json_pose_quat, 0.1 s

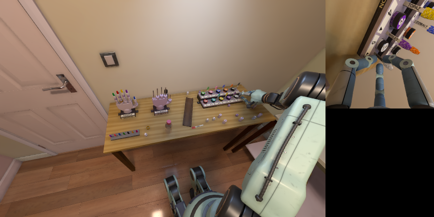R 462 -536 745, 80 -6 -60, 60 -5 80, 14, tips 0 -15 147, 13 9 147, -12 7 146. Base. Camera 83 187 1301, 61 -19 -77, -30 -95 0
{"arm": {"position": [0.462, -0.536, 0.745], "rotation": [0.327, 0.656, 0.606, 0.307], "gripper": 0.014, "thumb": [0.000, -0.015, 0.147], "index": [0.013, 0.009, 0.147], "middle": [-0.012, 0.007, 0.146]}, "base": [0.000, 0.000, 0.000]}

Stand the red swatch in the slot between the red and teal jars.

{"arm": {"position": [0.449, -0.524, 0.760], "rotation": [0.319, 0.654, 0.617, 0.300], "thumb": [0.000, -0.016, 0.146], "index": [0.013, 0.008, 0.147]}}
